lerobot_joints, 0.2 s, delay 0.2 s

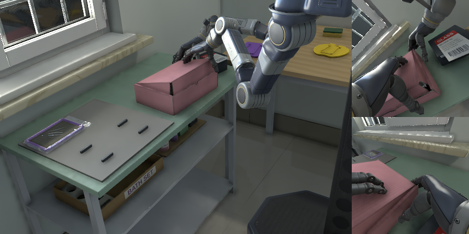R joints 14 53 -23 39 67 -68 -18, 656 -94 70, -23 60 -76, 93 36 0, 96, tips 15 -12 123, 21 105 124, 4 107 125, -13 107 121, -28 103 103. L joints -26 33 -13 87 -16 -83 31, 541 -40 105, 10 -1 -100, -99 7 -10, 96, tips 15 26 116, 21 -120 116, 4 -120 116, -12 -120 113, -28 -116 93. Torso joints 557. Base. Camera -271 1224 747, 53 -68 -51, -82 -57 -7
{"right_j1.pos": 14.3, "right_j2.pos": 53.0, "right_j3.pos": -22.6, "right_j4.pos": 39.1, "right_j5.pos": 67.0, "right_j6.pos": -68.0, "right_j7.pos": -18.0, "right_grip.pos": 100, "right_thumb_x.pos": 14.8, "right_thumb_y.pos": -11.8, "right_thumb_z.pos": 123.1, "right_index_x.pos": 21.4, "right_index_y.pos": 104.8, "right_index_z.pos": 124.5, "right_middle_x.pos": 3.5, "right_middle_y.pos": 106.7, "right_middle_z.pos": 125.3, "right_ring_x.pos": -12.8, "right_ring_y.pos": 106.7, "right_ring_z.pos": 121.4, "right_little_x.pos": -27.9, "right_little_y.pos": 103.3, "right_little_z.pos": 102.8, "left_j1.pos": -25.5, "left_j2.pos": 33.4, "left_j3.pos": -12.8, "left_j4.pos": 87.1, "left_j5.pos": -15.6, "left_j6.pos": -83.3, "left_j7.pos": 31.2, "left_grip.pos": 100, "left_thumb_x.pos": 14.9, "left_thumb_y.pos": 25.8, "left_thumb_z.pos": 115.7, "left_index_x.pos": 20.9, "left_index_y.pos": -119.5, "left_index_z.pos": 115.6, "left_middle_x.pos": 4.4, "left_middle_y.pos": -120.4, "left_middle_z.pos": 116.3, "left_ring_x.pos": -12.3, "left_ring_y.pos": -119.9, "left_ring_z.pos": 113.3, "left_little_x.pos": -28.3, "left_little_y.pos": -116.3, "left_little_z.pos": 92.9, "t1.pos": 557.0, "forward.pos": 0.0, "left.pos": 0.0, "turn_left.pos": 0.0}

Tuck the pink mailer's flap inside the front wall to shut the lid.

{"right_j1.pos": 14.3, "right_j2.pos": 53.1, "right_j3.pos": -22.6, "right_j4.pos": 38.9, "right_j5.pos": 67.0, "right_j6.pos": -68.0, "right_j7.pos": -18.1, "right_grip.pos": 100, "right_thumb_x.pos": 14.9, "right_thumb_y.pos": -11.3, "right_thumb_z.pos": 123.6, "right_index_x.pos": 21.4, "right_index_y.pos": 110.8, "right_index_z.pos": 121.5, "right_middle_x.pos": 3.6, "right_middle_y.pos": 106.9, "right_middle_z.pos": 125.3, "right_ring_x.pos": -12.7, "right_ring_y.pos": 106.3, "right_ring_z.pos": 121.9, "right_little_x.pos": -28.1, "right_little_y.pos": 104.5, "right_little_z.pos": 101.8, "left_j1.pos": -25.6, "left_j2.pos": 38.5, "left_j3.pos": -10.3, "left_j4.pos": 80.8, "left_j5.pos": -9.9, "left_j6.pos": -90.2, "left_j7.pos": 28.6, "left_grip.pos": 100, "left_thumb_x.pos": 14.0, "left_thumb_y.pos": 25.6, "left_thumb_z.pos": 114.8, "left_index_x.pos": 20.8, "left_index_y.pos": -119.3, "left_index_z.pos": 115.7, "left_middle_x.pos": 3.3, "left_middle_y.pos": -119.3, "left_middle_z.pos": 117.9, "left_ring_x.pos": -12.2, "left_ring_y.pos": -120.0, "left_ring_z.pos": 113.2, "left_little_x.pos": -28.2, "left_little_y.pos": -116.1, "left_little_z.pos": 93.1, "t1.pos": 556.9, "forward.pos": 0.1, "left.pos": 0.1, "turn_left.pos": 0.0}
